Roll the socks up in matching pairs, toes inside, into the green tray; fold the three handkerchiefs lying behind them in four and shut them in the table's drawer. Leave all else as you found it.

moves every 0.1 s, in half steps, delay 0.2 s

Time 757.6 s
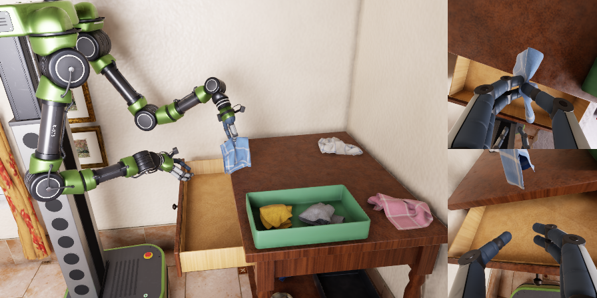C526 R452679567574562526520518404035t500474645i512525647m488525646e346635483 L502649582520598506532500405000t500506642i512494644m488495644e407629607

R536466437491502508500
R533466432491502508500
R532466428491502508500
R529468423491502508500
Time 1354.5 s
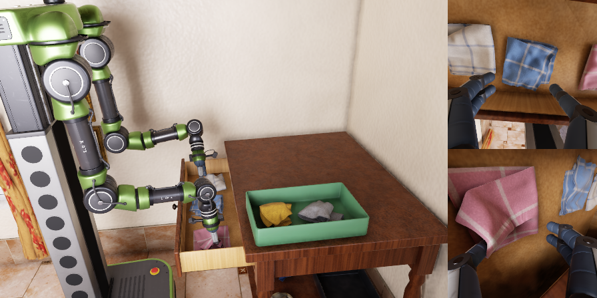C526 R480718516511584553494448585079t500451646i512547646m488547647e391644478 L464699582507600501507500400089t500554646i512447647m488448647e374644586

hold
hold
R498500498t500502500i500497500m500497500
R497500495t500506500i500495500m500495500
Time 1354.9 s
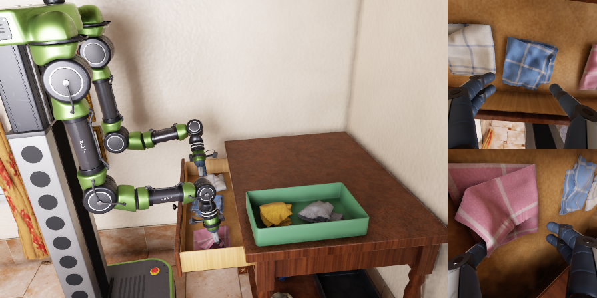C526 R480718516512584553492448585079t500451646i512547646m488547647e391644477 L464699582507600501507500400089t500554646i512447647m488448647e374644586

R497502493t500503500i500496500m500497500
R497502491t500505500i500495500m500496500
Rt500516498i500487499m500487499
R497502491t500505500i500495500m500495500
R497502493i500499500m500499500
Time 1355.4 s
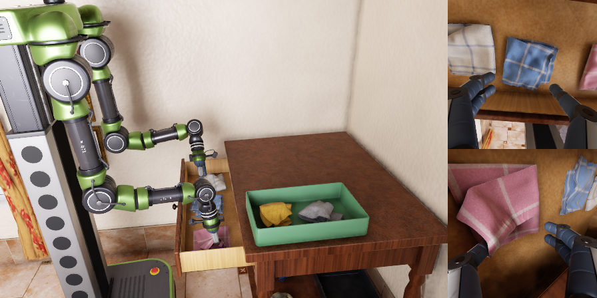C526 R480718515512584553492448585071t500456646i512543646m488544647e391644477 L464699582507600501507500400089t500554646i512447647m488448647e374644586

R497502491t500505500i500495500m500496500
R497502493t500502500i500497500m500497500
R499502492t500507499i500495500m500495500
R499502494t500501500
